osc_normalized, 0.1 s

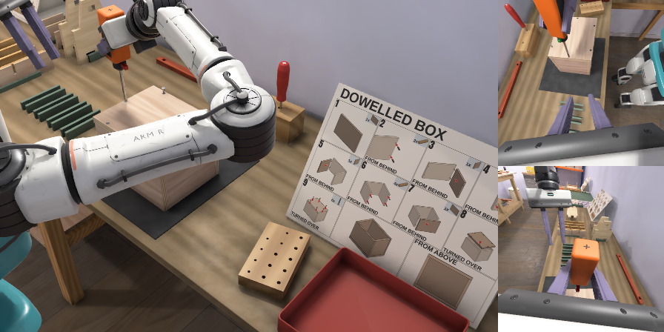R 504 25 290, 25 77 -58, 95 -30 1, 42. L 450 189 232, 7 -43 -90, -99 -14 -1, 37. Base. Camera -192 -743 812, 65 40 -65, 54 -84 1

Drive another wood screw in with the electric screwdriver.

[0.000, 0.000, 0.000, 0.000, 0.000, 0.000, 0.50, 0.000, 0.000, 0.000, 0.000, 0.000, 0.000, 0.43, 0.000, 0.000, 0.000]
